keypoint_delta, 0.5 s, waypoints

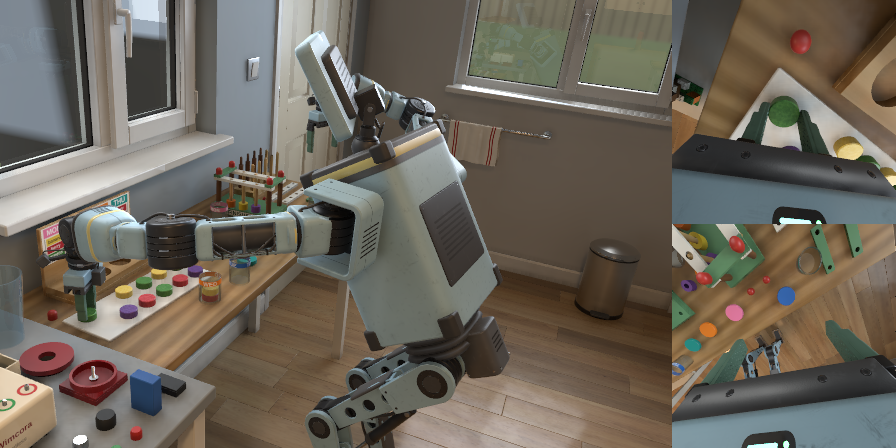R 3 557 1974, 0 100 0, 66 0 75, 110. L -524 801 1247, 0 100 0, 3 0 100, 40. Base. Camera 832, 3 39 92, 100 -9 0

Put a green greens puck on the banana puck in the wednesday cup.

R500500500 L543447523500500496501500505
